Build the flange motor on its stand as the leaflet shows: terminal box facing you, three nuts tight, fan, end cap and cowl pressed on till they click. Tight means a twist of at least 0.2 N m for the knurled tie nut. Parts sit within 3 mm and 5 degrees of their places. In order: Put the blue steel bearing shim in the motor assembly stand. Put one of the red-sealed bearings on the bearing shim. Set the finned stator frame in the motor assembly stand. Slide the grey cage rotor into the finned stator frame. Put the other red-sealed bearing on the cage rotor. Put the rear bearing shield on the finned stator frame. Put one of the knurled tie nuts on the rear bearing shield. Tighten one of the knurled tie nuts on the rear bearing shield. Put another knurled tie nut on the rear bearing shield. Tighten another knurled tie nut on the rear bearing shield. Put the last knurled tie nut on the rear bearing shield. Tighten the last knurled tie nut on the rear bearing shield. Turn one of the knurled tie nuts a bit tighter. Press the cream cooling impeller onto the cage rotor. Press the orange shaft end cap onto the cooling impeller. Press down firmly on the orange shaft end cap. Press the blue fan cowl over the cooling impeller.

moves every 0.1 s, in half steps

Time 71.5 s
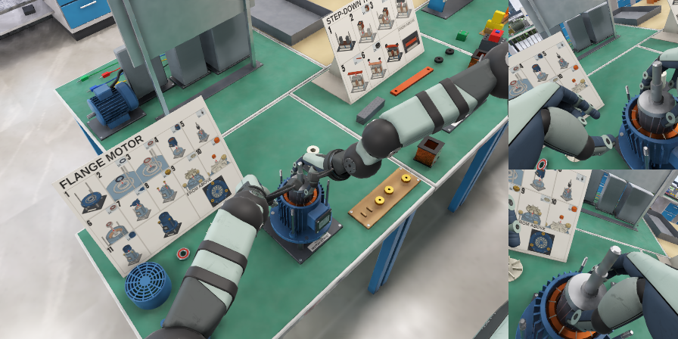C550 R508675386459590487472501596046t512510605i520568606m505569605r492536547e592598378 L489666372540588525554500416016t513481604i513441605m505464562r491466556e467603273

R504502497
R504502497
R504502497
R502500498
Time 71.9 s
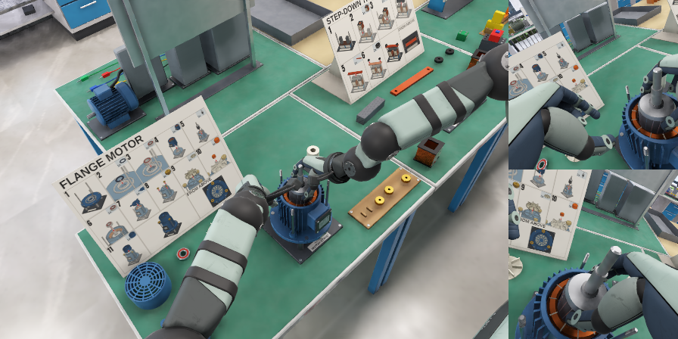C550 R508677386459590487472501596046t512510605i520568606m505569605r492536547e592600379 L489666372540588525554500416016t513481604i513441605m505464562r491466556e467603273

Rt504539487
R503494495
hold
hold
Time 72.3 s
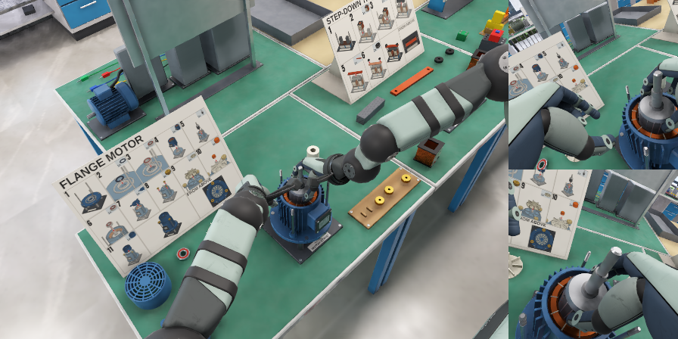C550 R508678386459590487472501596046t511510605i520568605m505569605r492536547e592600379 L489666372540588525554500416016t513481604i513441605m505464562r491466556e467603273

hold
L510500503
L522502511
L538504523500500502500
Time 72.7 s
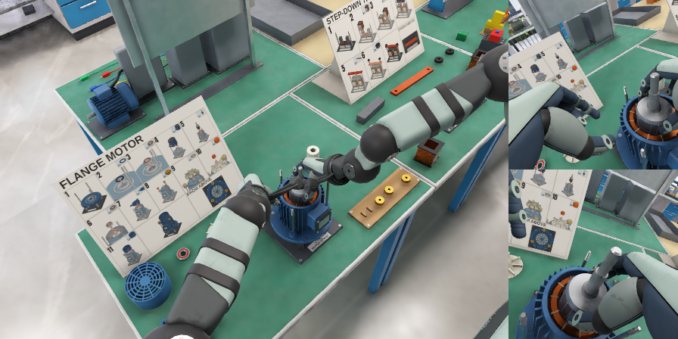C550 R508678386459590487472501596046t511510605i520568605m505569605r492536547e592600379 L490666373540588525554500416016t513481604i513441605m505464562r491466556e468603275

R504490499 L549506533
L556508539
L556508537498498502500
L547504532
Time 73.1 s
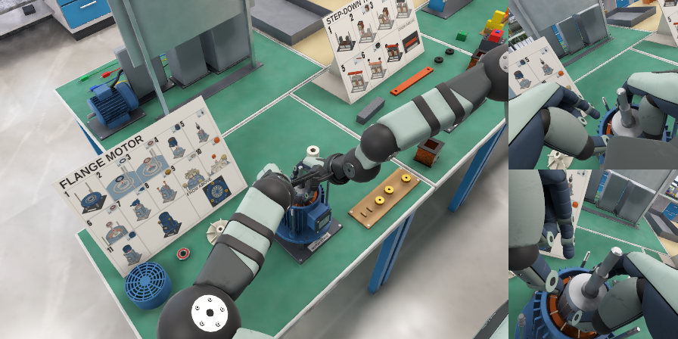C550 R508678386459590487472501596046t511510605i520568605m505569605r492536547e592600379 L502669381539589525554500416016t513481604i513441605m505464562r491466556e474603285

L538502525
L526500514
L515498506
Rt507539487 Le501512508
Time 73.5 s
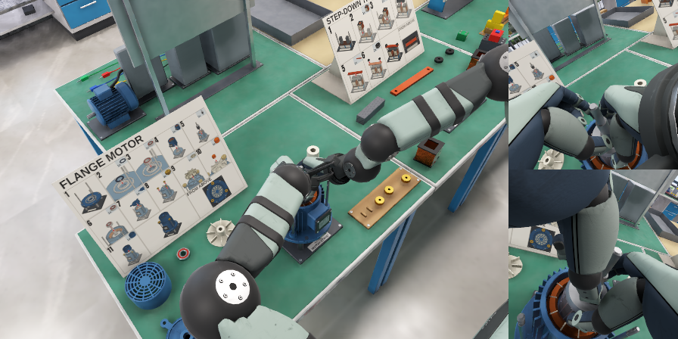C550 R508678386459590487472501596046t511510605i520568605m505569605r492536547e592600379 L507669386538589525555500416016t513481604i513441605m505464562r491466556e478603291

hold
hold
hold
hold
hold
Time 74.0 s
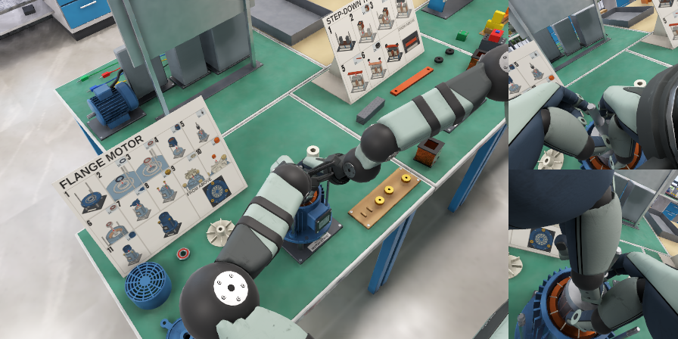C550 R508678386459590487472501596046t513510605i520568605m505569605r492536547e592600379 L507669386538589525555500416016t513481604i513441605m505464562r491466556e478604291

hold
L501496494
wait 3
Lt500496500i500504500
Lt500495500i500505500
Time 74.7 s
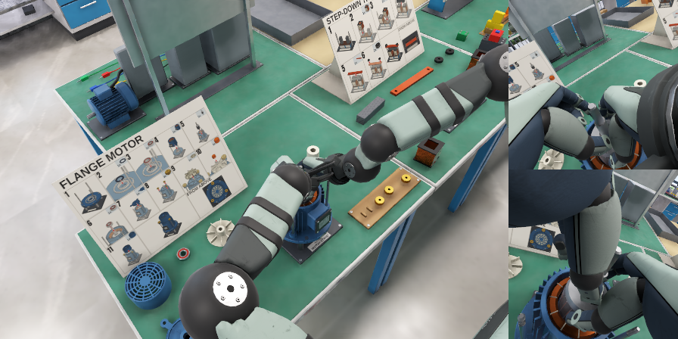C550 R508678386459590487472501596046t513510605i520568605m505569605r492536547e592600379 L507669386538589525555500416015t513480604i513442605m505464562r491466556e478604291

Lt500495500i500505500
Lt500496500i500505500
Lt500496500i501505500
Lt500496500i501506500
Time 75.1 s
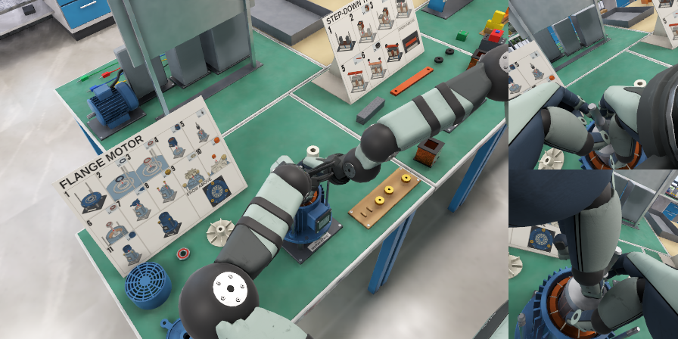C550 R508678386459590487472501596046t513510605i520568605m505569605r492536547e592600379 L507669386538589525555500416006t513474604i513447606m505464562r491466556e478604291

Lt500496500i500501500
Lt500496500
Rt504539487 Lt500494498i501510497
Lt502481492i504524490m500500498r500500498
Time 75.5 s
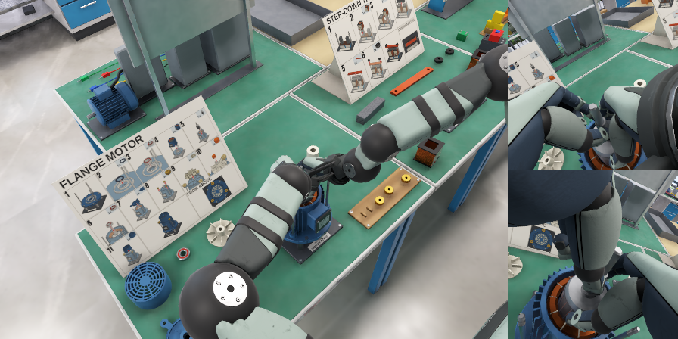C550 R508678386459590487472501596046t512510605i520568605m505569605r492536547e592600379 L507669386538589525555500416003t513471605i513448606m505464562r491466556e478604291

Lt504470484i507534481m500500497
Lt505467481i508536478r500500497
Lt504467481m500500497
L503494495r500500498
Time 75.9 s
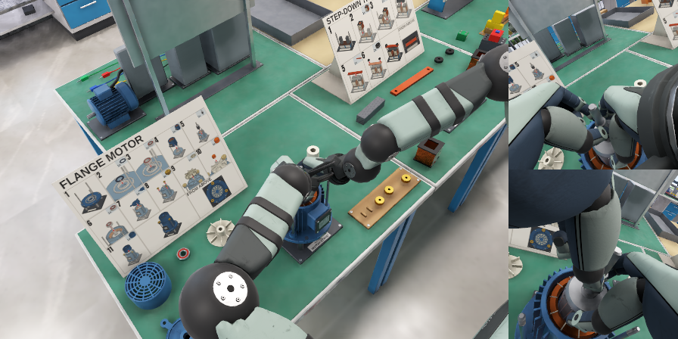C550 R508678386459590487472501596046t511510605i520568605m505569605r492536547e592600379 L507669386538589525555500416001t513470604i513450606m505463559r491466552e478604291

L503490495m500500497r500500498
L501486496r500500498
L501484496
L501484496t505468482m500500497r500500498
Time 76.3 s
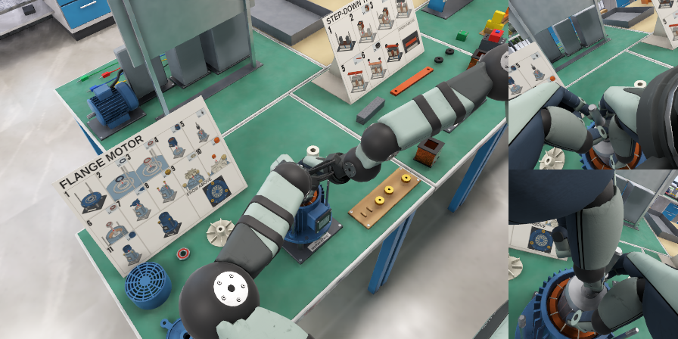C550 R508677386459590487472501596046t512509605i520568605m505568605r492536547e592600379 L507668385538589525555500416000t512470604i513450606m506463556r491466550e478603291

L502484498
hold
Lt506468482m500499498r500499498
hold
hold
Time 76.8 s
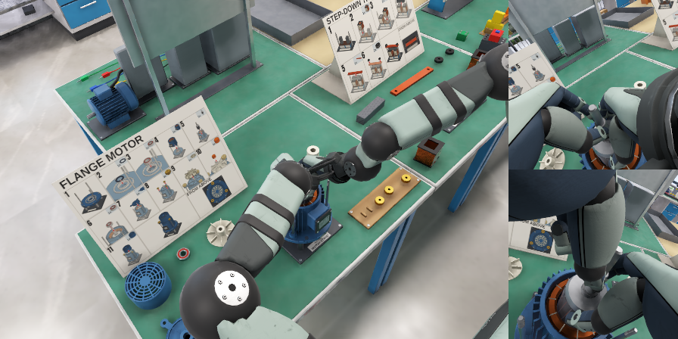C550 R508677386459590487472501596046t513509605i520568605m505568605r492536547e592600379 L507667386538589525555500416001t512470604i513450606m506462553r491465548e478602291

R503490495
Lr500499499
R501494496
hold
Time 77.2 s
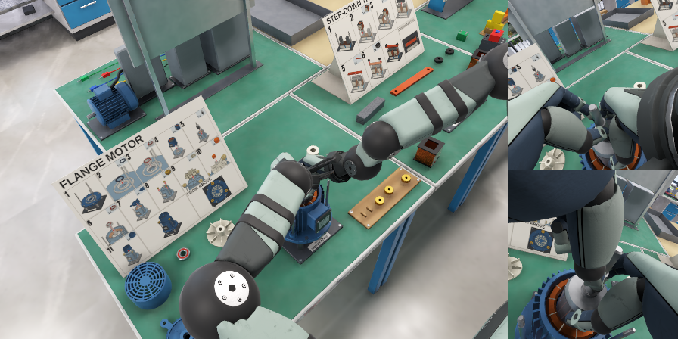C550 R508676386459590487472501596046t513510605i520568605m505568605r492536547e592599379 L508667386538589525555500416001t512470604i513450606m506462553r491464547e478602291

R499502496t503536490i499483497m500482495
R499504496t501517497i499492499m500491498
R499506496t500499500i499500500m500500501
R501506496i499501500m500501500
